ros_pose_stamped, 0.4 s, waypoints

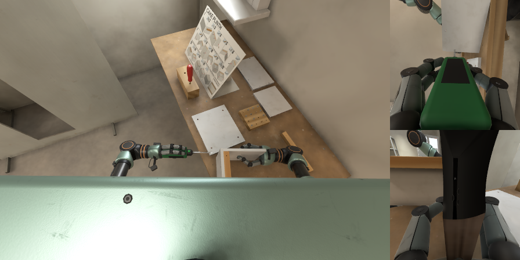R 322 -200 80, 1 100 0, 100 -1 7, 5, tips 0 -11 144, 12 13 146, -12 11 146. L 322 56 101, -3 -100 0, 0 0 -100, 35, tips 0 26 145, 12 -27 146, -12 -26 146. Base. Camera 113 0 786, 42 0 -91, 1 -100 0
right_pose: {position: {x: 0.3218, y: -0.2003, z: 0.0802}, orientation: {x: -0.483, y: -0.515, z: -0.521, w: 0.480}}
right_gripper: {position: 0.0054}
right_thumb: {thumb_x: 0.0000, thumb_y: -0.0105, thumb_z: 0.1443}
right_index: {index_x: 0.0115, index_y: 0.0127, index_z: 0.1463}
right_middle: {middle_x: -0.0115, middle_y: 0.0112, middle_z: 0.1458}
left_pose: {position: {x: 0.3221, y: 0.0561, z: 0.1008}, orientation: {x: -0.010, y: -0.709, z: 0.705, w: 0.011}}
left_gripper: {position: 0.0349}
left_thumb: {thumb_x: 0.0000, thumb_y: 0.0257, thumb_z: 0.1446}
left_index: {index_x: 0.0115, index_y: -0.0266, index_z: 0.1458}
left_middle: {middle_x: -0.0115, middle_y: -0.0260, middle_z: 0.1458}
base: {forward: 0.0000, left: 0.0000, turn_left: 0.000}

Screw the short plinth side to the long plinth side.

right_pose: {position: {x: 0.3220, y: -0.2000, z: 0.0800}, orientation: {x: -0.486, y: -0.513, z: -0.520, w: 0.480}}
right_gripper: {position: 0.0000}
right_thumb: {thumb_x: 0.0000, thumb_y: 0.0210, thumb_z: 0.1231}
right_index: {index_x: 0.0115, index_y: -0.0149, index_z: 0.1316}
right_middle: {middle_x: -0.0115, middle_y: -0.0140, middle_z: 0.1318}
left_pose: {position: {x: 0.3217, y: 0.0640, z: 0.1008}, orientation: {x: -0.011, y: -0.709, z: 0.705, w: 0.011}}
left_gripper: {position: 0.0203}
left_thumb: {thumb_x: 0.0000, thumb_y: -0.0171, thumb_z: 0.1197}
left_index: {index_x: 0.0115, index_y: 0.0066, index_z: 0.1320}
left_middle: {middle_x: -0.0115, middle_y: 0.0084, middle_z: 0.1306}
base: {forward: 0.0000, left: 0.0001, turn_left: 0.001}
